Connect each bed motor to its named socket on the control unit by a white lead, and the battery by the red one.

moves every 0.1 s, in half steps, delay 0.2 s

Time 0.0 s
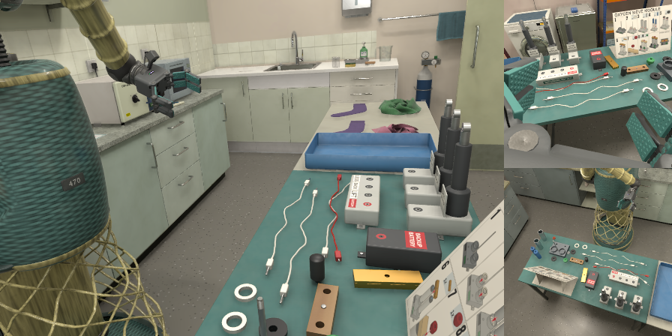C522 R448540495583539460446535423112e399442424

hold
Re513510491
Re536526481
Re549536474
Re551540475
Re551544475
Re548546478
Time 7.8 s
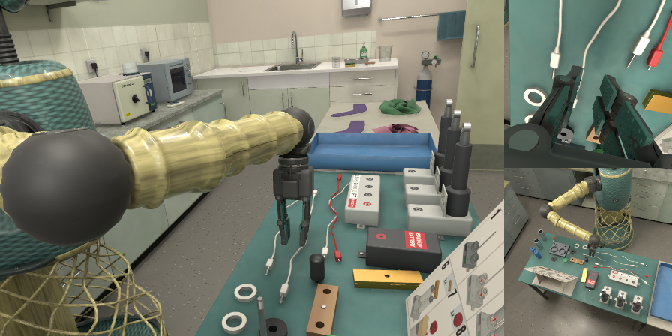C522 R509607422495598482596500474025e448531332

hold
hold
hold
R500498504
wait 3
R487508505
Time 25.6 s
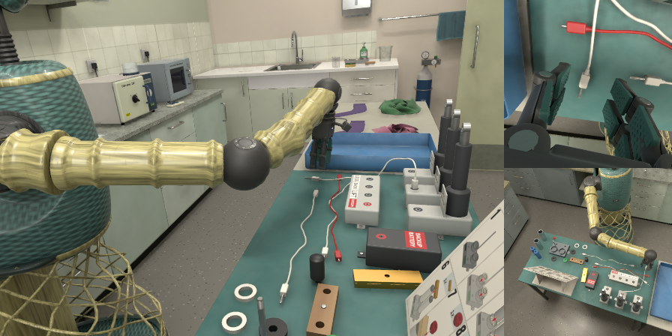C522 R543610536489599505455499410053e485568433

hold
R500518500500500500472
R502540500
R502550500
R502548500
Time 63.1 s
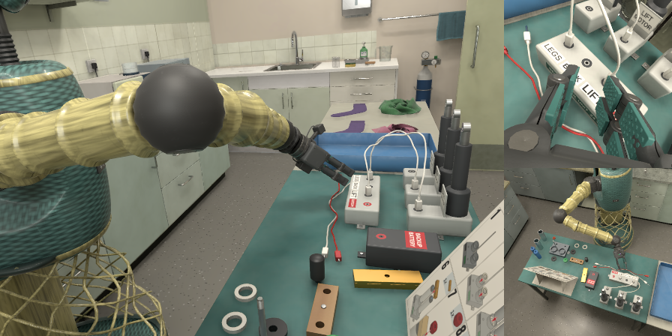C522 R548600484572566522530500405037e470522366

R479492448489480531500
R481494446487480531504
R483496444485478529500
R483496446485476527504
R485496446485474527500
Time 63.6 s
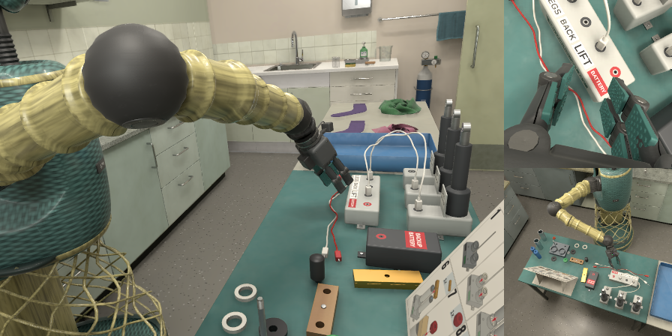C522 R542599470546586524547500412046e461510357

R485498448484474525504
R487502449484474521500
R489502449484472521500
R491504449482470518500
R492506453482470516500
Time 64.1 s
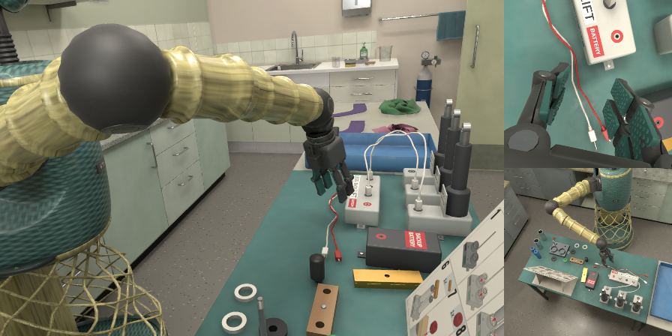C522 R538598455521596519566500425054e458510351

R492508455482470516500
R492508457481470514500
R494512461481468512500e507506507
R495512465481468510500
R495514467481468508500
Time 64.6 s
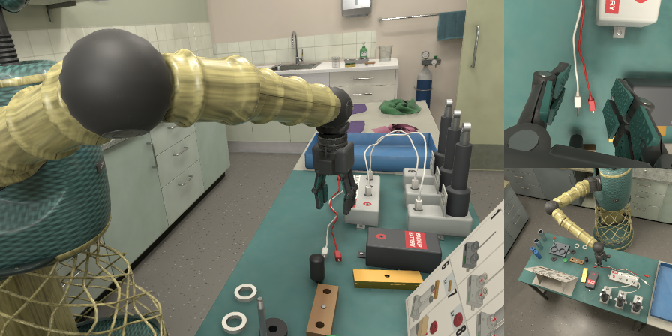C522 R536601443503600506585500447054e458511351

R497518468483470506500
R497526470485474507500
R497532470485478505500
R498536480492486501500
R499530492
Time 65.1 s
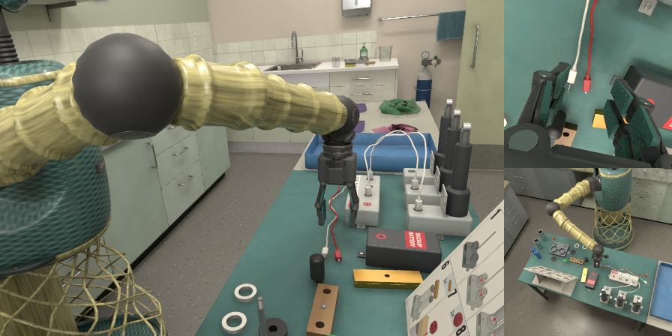C522 R535606434497600491596501472054e460512353

R498518496
R500506500498500500500
hold
hold
R498510484500494500485
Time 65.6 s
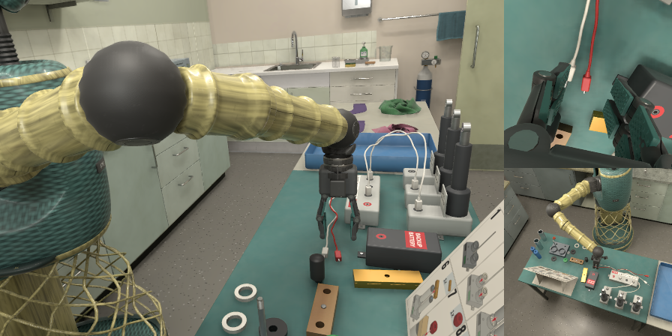C522 R535612431497599488597500476054e461514353

R495522467500488500466
R494532457500486500500
R494534457500484500500
R496536474
R499534490500496500500
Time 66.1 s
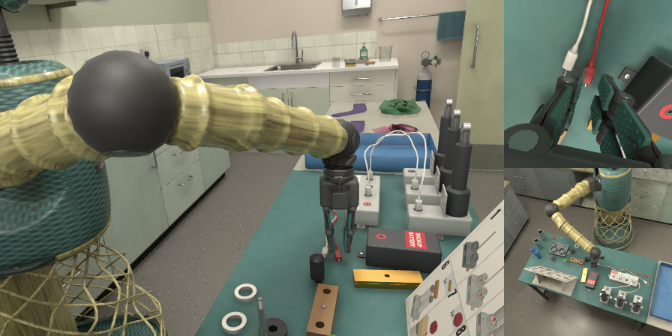C522 R534617424498599488599500485020e459516350

R501526510
R502512526
R503504534
R503500534
R503500532
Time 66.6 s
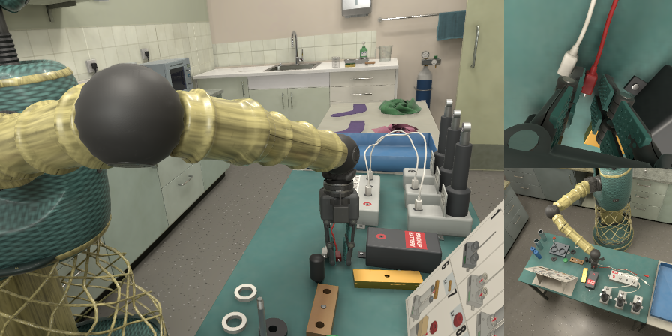C522 R534624425498599488599500489020e460520350

R503500528
R502500516
hold
hold
R498502502
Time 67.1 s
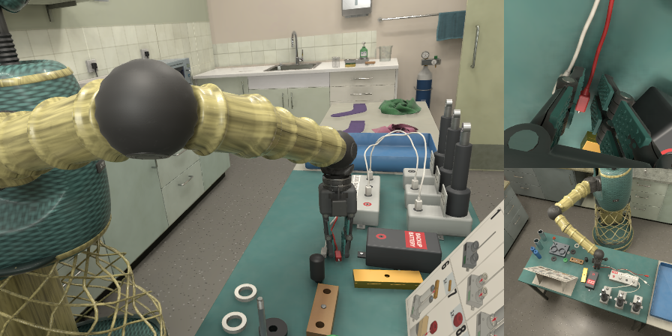C522 R535624432498599488599500488020e463519355

R496506502500498500480
hold
hold
hold
hold
hold
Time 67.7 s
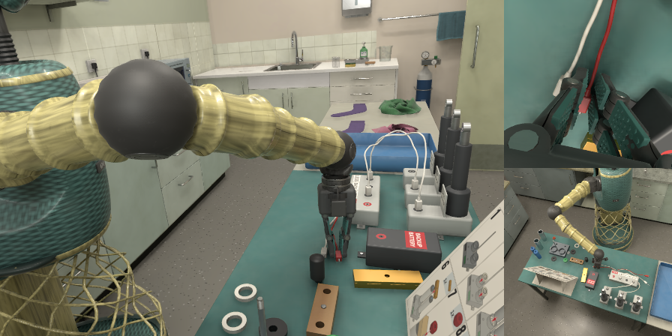C522 R535624432499599488599500489012e463519355

R490482503
R478458504
R455436508506504499500e469476465
R431432512510510499500e455478448
R421438511518518498500
R421450511524524496500
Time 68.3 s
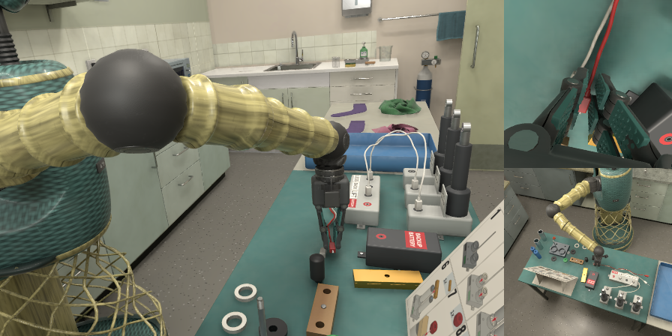C522 R529616433499599489599500488012e459516351

R427456511526526496500
R431456510527526494500
R435456506527528492500
R438452502527528490500
R446446499525526490500
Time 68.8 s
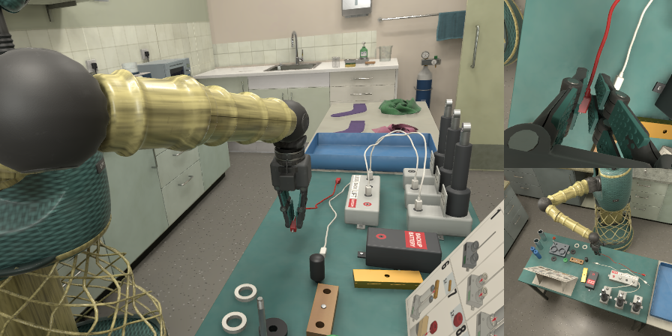C522 R509602435504599510595499468012e443514333

R454444498525526488500
R466438495523526486500
R475432488521526486500
R485428485521526486500
R498426484522526484500
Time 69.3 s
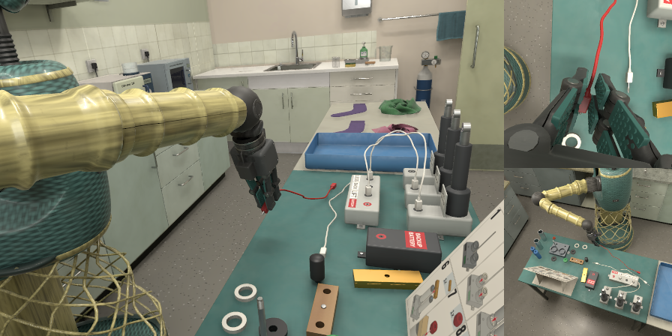C522 R496587435520593530584499445012e422517315

R510426481520526482500e445526467
R518430480520526480500
R526436478518526480500
R532442479516526477500
R538456483514526477500
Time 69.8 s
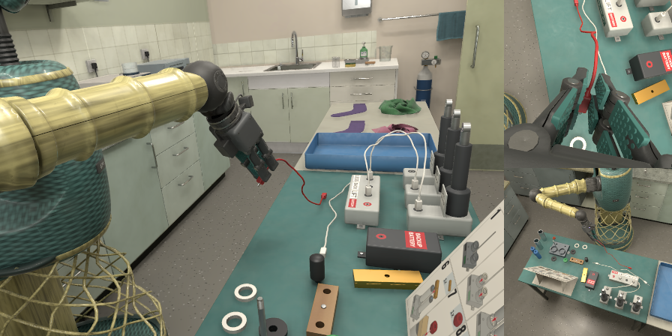C522 R496567429543581539567500426012e406523306

R542468486514528475500
R547484488514528475500
R549498493512526475500
R553512495510526475500
R554524499509528473500
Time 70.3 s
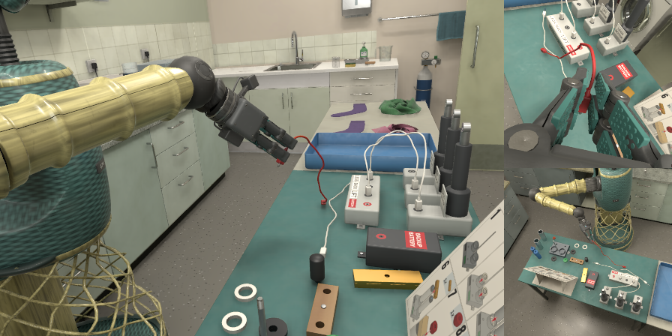C522 R507557425568564536547500412012e402525303

R556536501507528472500
R556544503507528472500
R558552505505526472500e571526531
R558558505505526472500
R560562508503528472500
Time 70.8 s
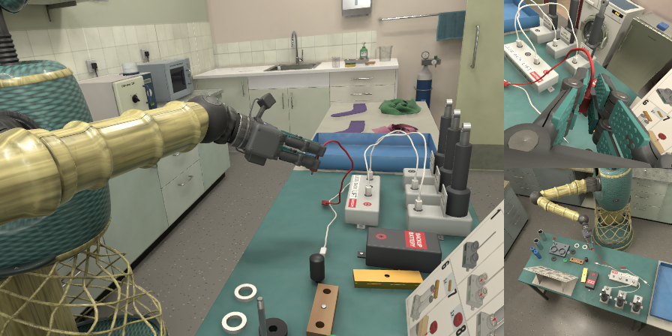C522 R522564424588543521523500403012e412527307

R562566508501528472500
R563572510500524474500
R568578508500520478500
R564574506499514486500
R558564505499506494500
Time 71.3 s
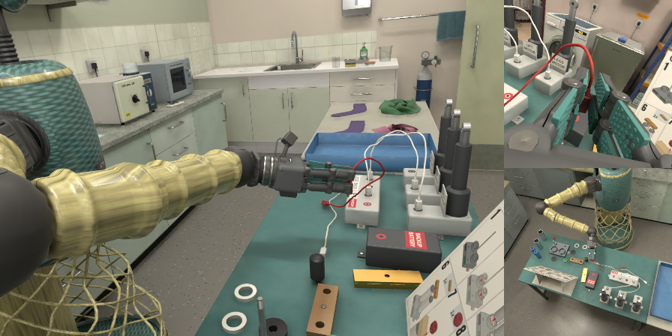C522 R538580426598519500500500400012e435536320

R544546502498502498500
R530532501
R514518501
hold
R500500500
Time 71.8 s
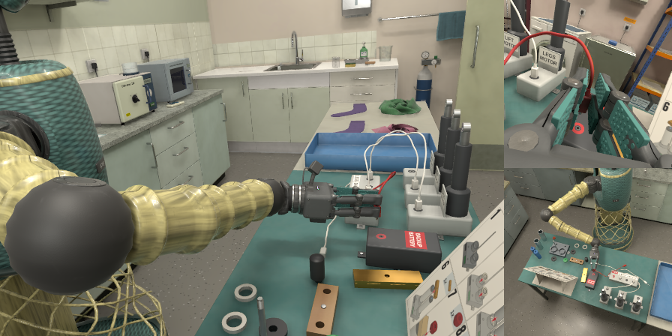C522 R552595427599512493493500400012e447544329

hold
hold
hold
R500498502
hold
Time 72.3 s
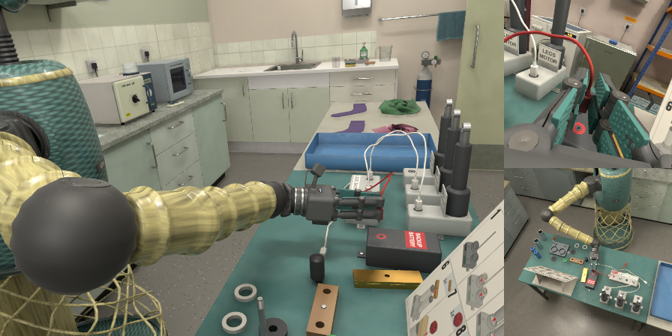C522 R553596427599512493493500400012e447544330

hold
R500518496
R501534492
R503536492
R503528494
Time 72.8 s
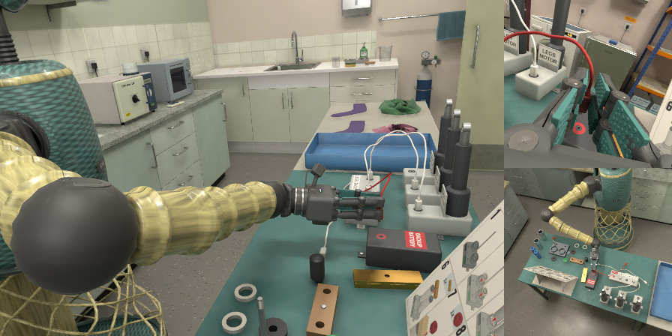C522 R553597426599513493493500400012e447544330

R502518498
R502510500
R504506500
R504506500
R502506500
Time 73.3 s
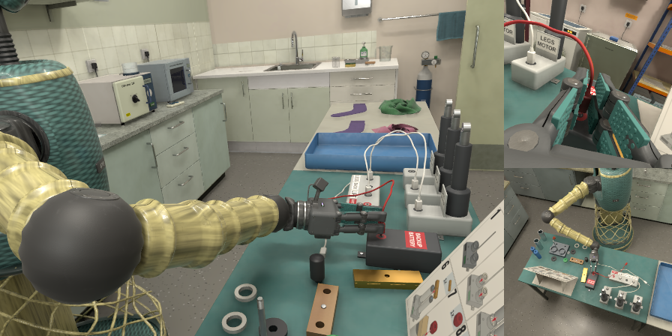C522 R554604425599512493493500400012e448547330

R500508500500500502500
R500514500
R500518500
R502520500
R502514500500500502500
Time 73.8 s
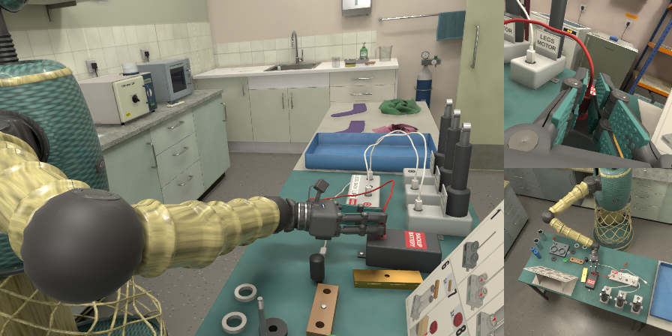C522 R554605425599512493493500400012e448548331

hold
hold
R502516500
R500524500
R500530500
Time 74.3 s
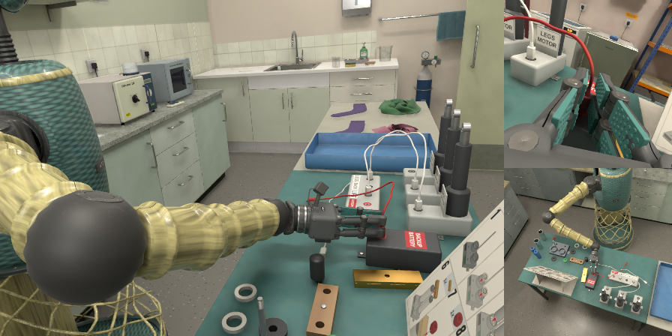C522 R554606425599512493493500400012e448549331

R500536500499500508500
R502538500
hold
hold
R500524498499498506500
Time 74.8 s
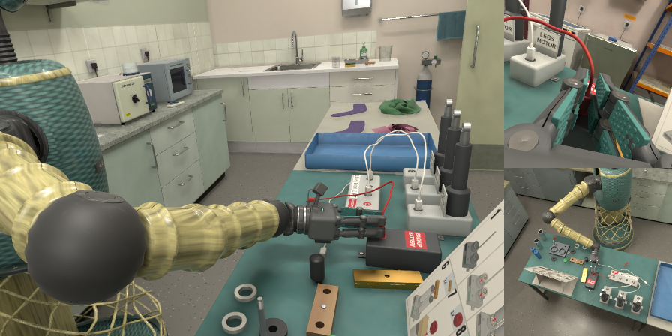C522 R554606425599511493493500400012e449549331

R500512498
R500504500500500504500
R500498500
R500496500
hold
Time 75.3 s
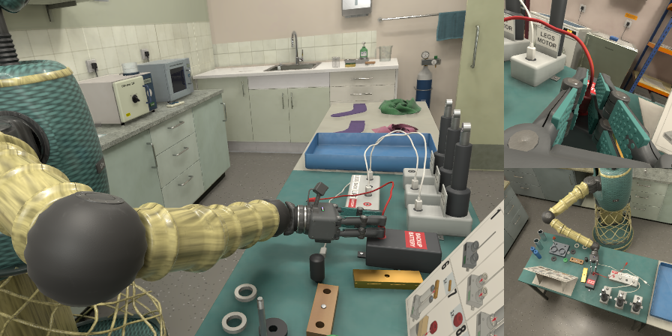C522 R554606425599512493493500400012e448549331

hold
R500498500500500500512
R500500500
hold
hold
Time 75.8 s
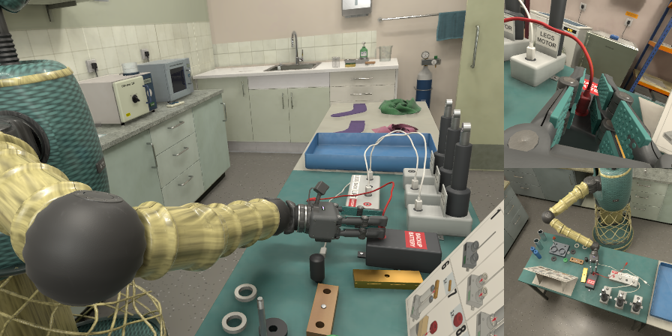C522 R554606425599513493493500400025e448548331

hold
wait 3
R475492506
R452482516500500502500
R439474530501504510500
R438472544502508522500
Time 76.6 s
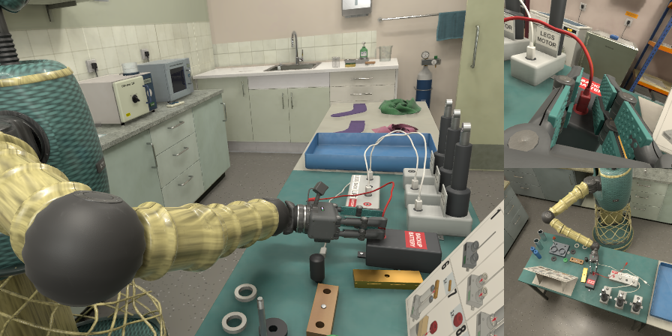C522 R552606425599513493493500400025e448548330

R451478548503510530500
R465484547505512535505
R475488550505512537500e535470537
R479488554505510537504e536474544
R481488556507512537500
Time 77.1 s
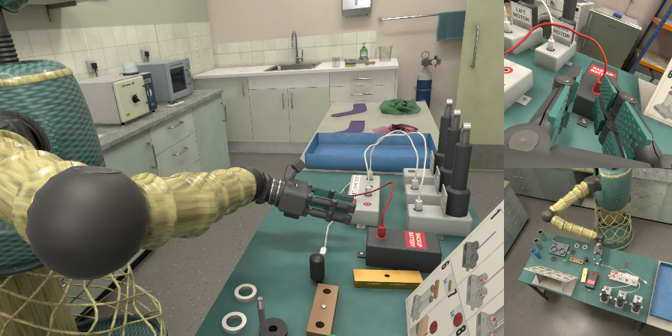C522 R538600435594533487486501401030e451541334

R483490557509512537505
R488492559509510537500
R490494561509510535504
R494496564509512535500
R494498564511512535505
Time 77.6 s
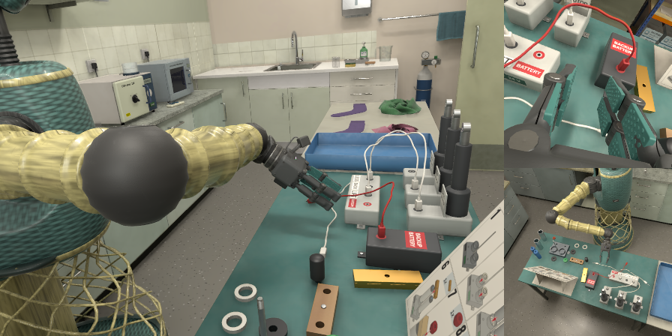C522 R533598450575563482476500403039e461534346

R496498564511510535500
R498502562511510535505e533510553
R500504562513510533500e531514553
R502506560515512534500e527512551
R503508557515512532500e525516551
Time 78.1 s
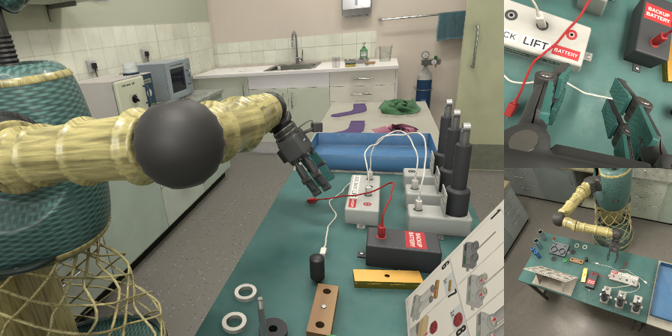C522 R532597467548586482466499406054e470533363

R503510557515510532500e524526546
R503514553515510532500
R503516549515510532500
R502518544517510532500
R504522541517510530500
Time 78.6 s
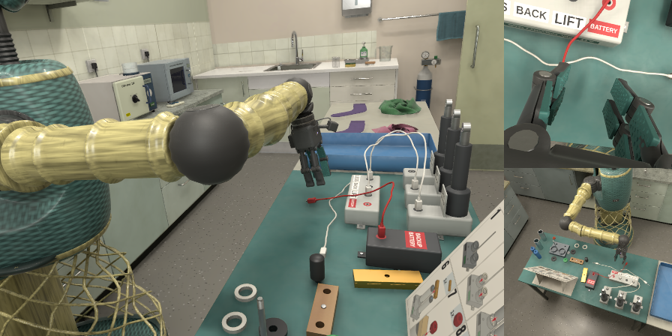C522 R532600483518598491456500410054e477538376

R505532537516510526500
R503538534514508521500
R502538522509504513500
R503532510
R502520504
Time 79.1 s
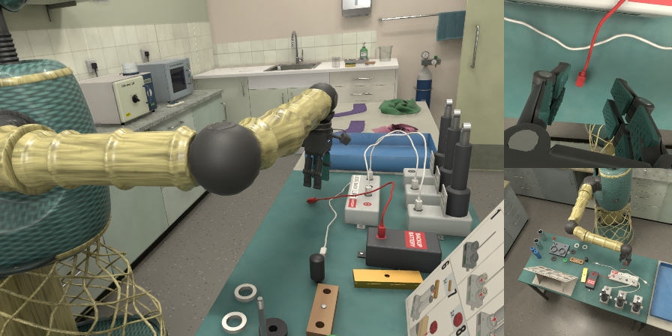C522 R533607494491599505449499414054e481548385

R500506502
hold
hold
R500506500497502494471
R500512500493502489500
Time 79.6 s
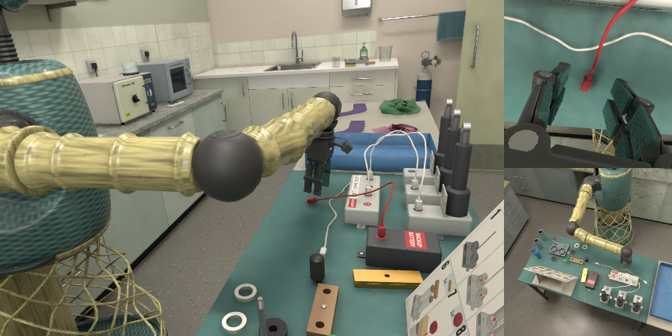C522 R533612495489599506448500414054e481550386

R500514498491502487500
R502516498491502485500
R502526498493502487500
R500534498493502491500
R498536500e500522502
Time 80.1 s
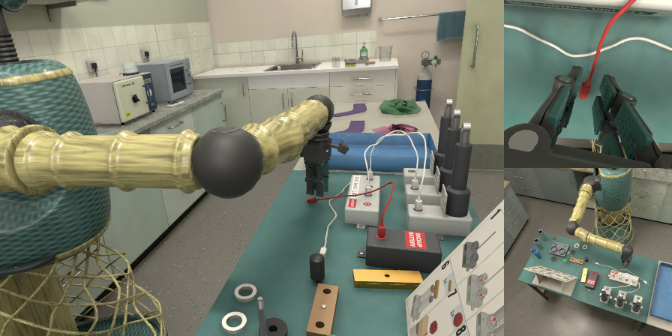C522 R534615495499600501447500415025e481549386

R500534500498500498500
R500530500
R500520500
R498510500
R498508500500500500475
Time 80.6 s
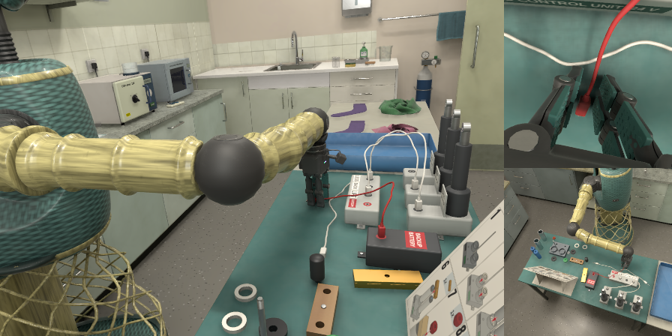C522 R534624494503600497446499416025e481553387

hold
hold
hold
hold
hold
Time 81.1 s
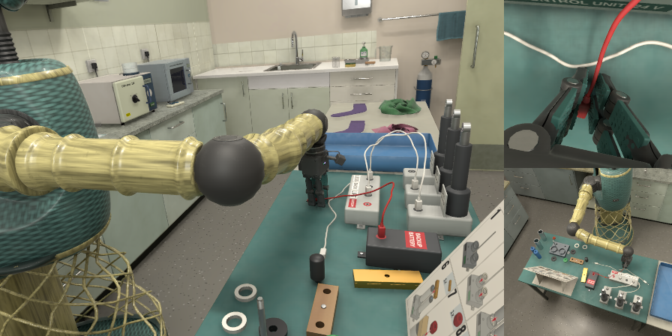C522 R534624495504600498446500416013e481553387

R500482498
R501454494498500500500
R505430488495494491500
R509422485490490483500
R512432481484486474500
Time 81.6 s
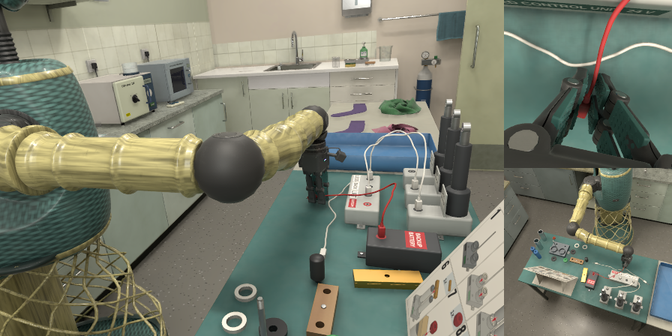C522 R534620494504600497446500416012e481550387

R512448479483484470500e495458491
R514460479483484470500e493462489
R516464475485484468500e491464485
R516466475487484469500
R517472473487484469500
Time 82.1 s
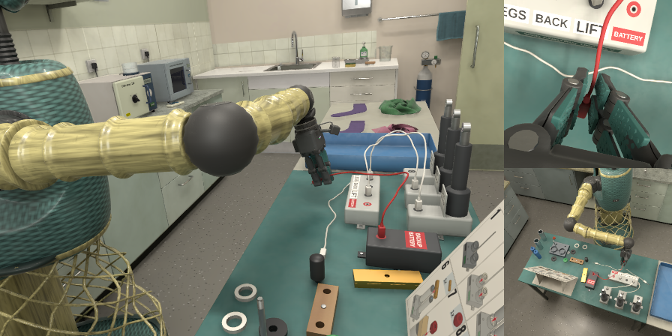C522 R537604489528595487458500409012e480537384

R521476474487484467500
R521478474489484467500
R521482474491484467500
R523486472491484467500
R525490472491484467500
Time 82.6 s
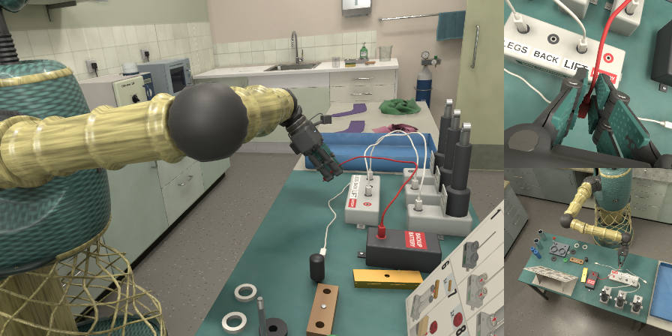C522 R543596481560578483473500404012e476529375

R524492476493484465500
R524496476495484465500
R524498476495484465500
R524500480495484465500
R526504482497484466500
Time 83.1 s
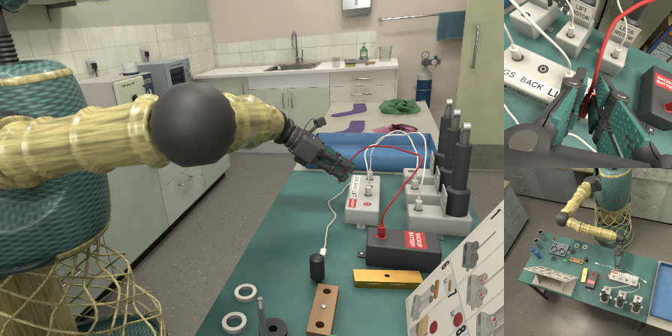C522 R550594474584554490488500401012e472529367

R528508485499486468500
R527512487499488472500
R529514491500492484500
R527516494501496492500
R516512498
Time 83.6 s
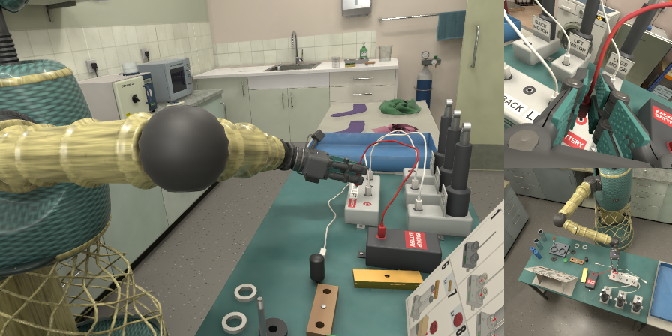C522 R557595470595530500500500400012e470535362

hold
hold
hold
hold
hold
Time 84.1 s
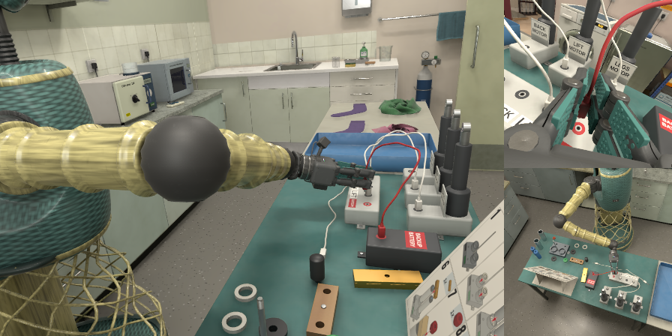C522 R560598469596526502502500400012e470537361

hold
R500516498
R503532494
R503536492
R503528494
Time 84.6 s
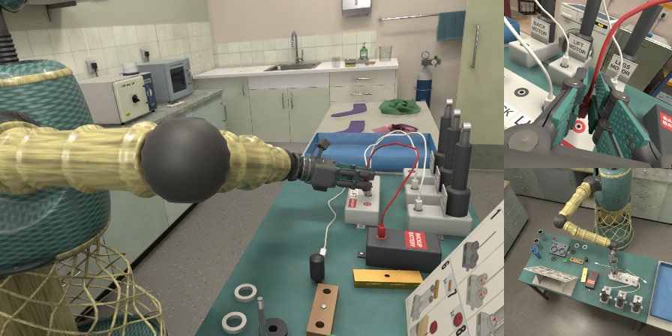C522 R561600469596527502502500400012e471538362

R502516496
R504510500
R504508500
R504506500
R502504502
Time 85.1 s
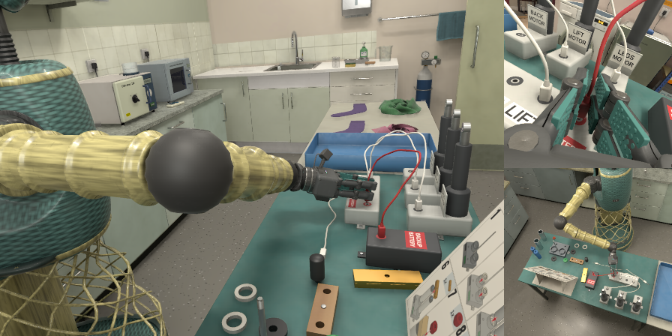C522 R562606467596526502502500400012e471542362

R498506502500500502500
R498512502
R498514500
R500516500
R500516502
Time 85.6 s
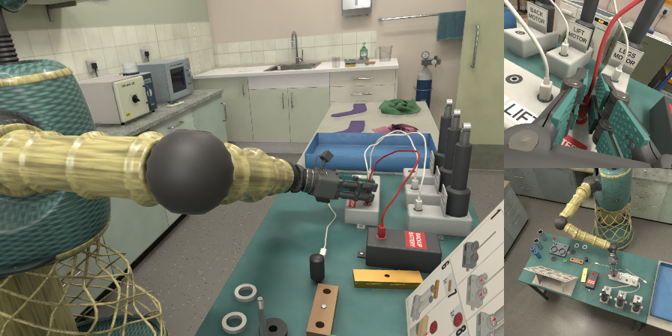C522 R562607467596526502502500400012e471543362

hold
hold
hold
R500522500500500504500
R500528500
R500532500
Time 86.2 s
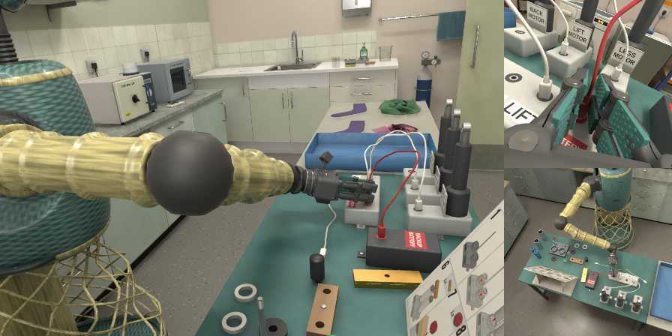C522 R562607467597526501502500400012e471543362

R502534500499498506500
hold
hold
R500522500500500504500
R500510500
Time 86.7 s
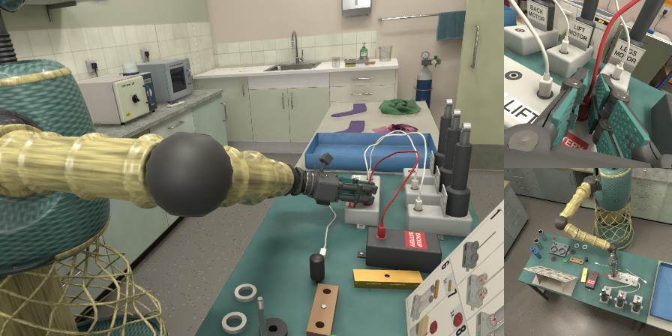C522 R562608467596526502502500400012e471544362

R500504500498500502500
R500498500
R500496500
hold
R500496500500500500500
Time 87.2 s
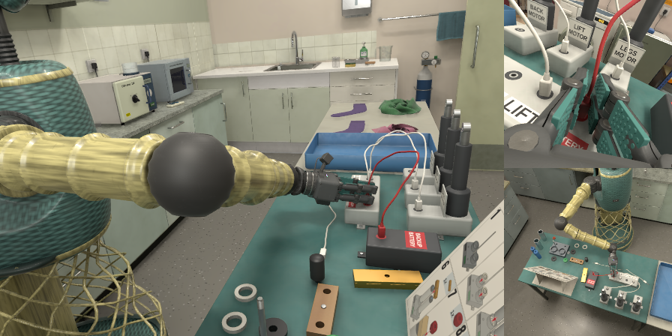C522 R562608467596527502502500400012e471543362

hold
R500496500500500500513
R500498500
R498500502
R498504502
hold
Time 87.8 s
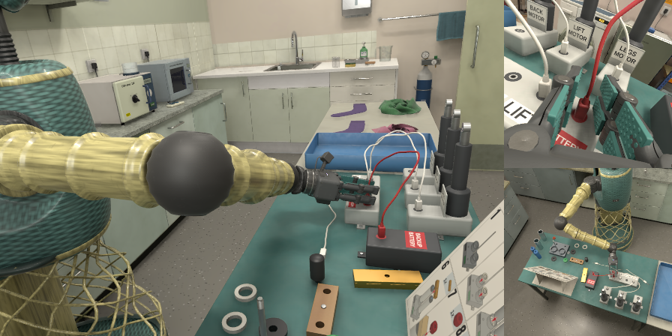C522 R562608467596527502502500400025e471543362

hold
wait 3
R476492500
R452482495
R435476490499492510500
R433478486498484520500
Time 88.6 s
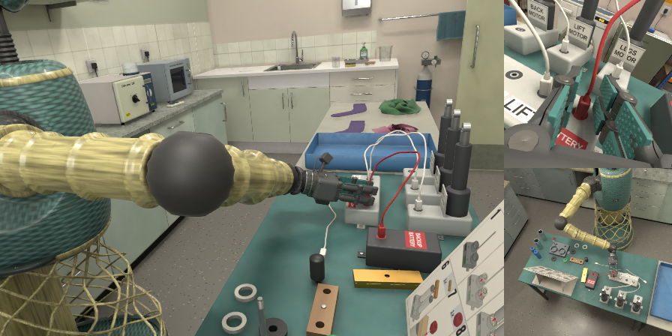C522 R560608467596527502502500400026e471543361

R443480483498480524500
R459486484497478528503
R469490485495476530500
R471490483493474529504
R472492481493474529500
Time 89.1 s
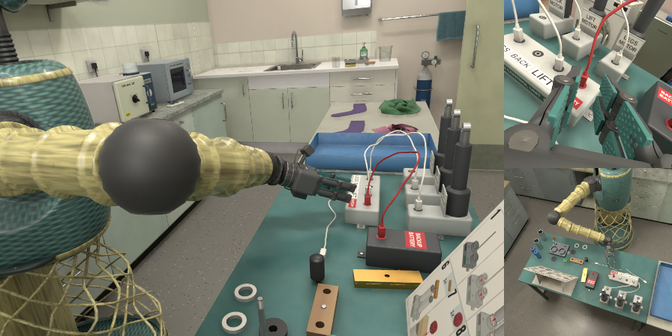C522 R545603463589543514516499401028e462533348

R474492481491476529504
R476492480489476529500
R478492480489476529504e471436491
R480494478489476529500e476434502
R482496476487476529505e479434508
